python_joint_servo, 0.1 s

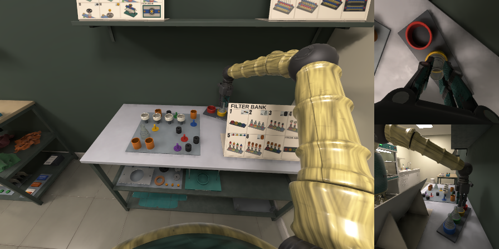R joints 118 33 27 63 -44 -65 6, 927 -474 104, 0 0 -100, 0 -100 0, 23. Torso joints 637. Base. Head -13 40. Camera 133 -20 645, 75 -17 -64, -22 -98 0
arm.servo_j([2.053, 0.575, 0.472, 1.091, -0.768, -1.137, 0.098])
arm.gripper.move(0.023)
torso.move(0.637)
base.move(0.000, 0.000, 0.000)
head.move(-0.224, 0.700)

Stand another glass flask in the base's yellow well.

arm.servo_j([2.055, 0.580, 0.478, 1.092, -0.775, -1.142, 0.101])
arm.gripper.move(0.045)
